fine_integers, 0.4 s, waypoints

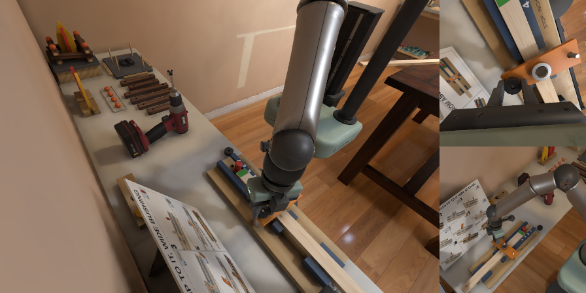R 487 255 93, 0 1 -100, -92 40 0, 32. Base. Camera 767 381 588, -46 -52 -71, -80 60 8
48748,25459,9329,-17140,26269,84,3212,0,0,0

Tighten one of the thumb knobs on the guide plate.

48707,25465,9315,-4285,31118,36,2297,-3,59,1
